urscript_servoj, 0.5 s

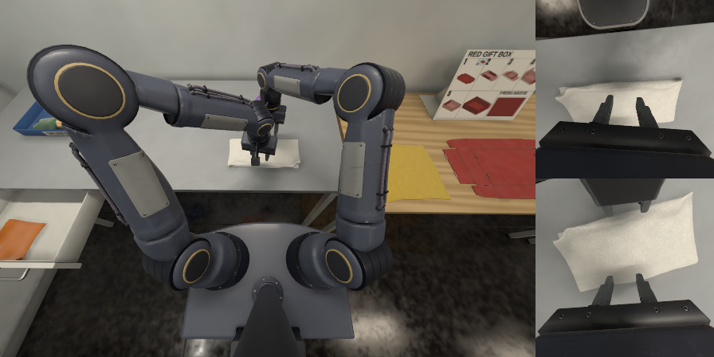R joints -20 54 6 70 -20 72 -135, 528 -7 924, -10 2 -99, 19 98 0, 40. L joints -20 35 16 109 -42 50 51, 416 27 924, 15 1 -99, 18 98 4, 40. Torso joints 494. Base. Head 0 63. Camera 36 0 1487, 45 0 -89, 0 -100 0
servoj([-0.3506, 0.9360, 0.1077, 1.2149, -0.3563, 1.2491, -2.3507]) # right
rq_move(162) # right
servoj([-0.3471, 0.6057, 0.2708, 1.8954, -0.7251, 0.8755, 0.8985]) # left
rq_move(161) # left
set_torso([0.494])
set_base([0.000, 0.000, 0.0000])
set_head([-0.0016, 1.1001])

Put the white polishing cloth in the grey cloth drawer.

servoj([-0.3553, 1.0508, 0.1558, 1.0232, -0.3915, 1.3847, -2.5624]) # right
servoj([-0.4176, 0.6368, 0.2279, 1.8574, -0.6817, 0.8768, 1.1199]) # left
set_base([0.000, 0.000, -0.0001])
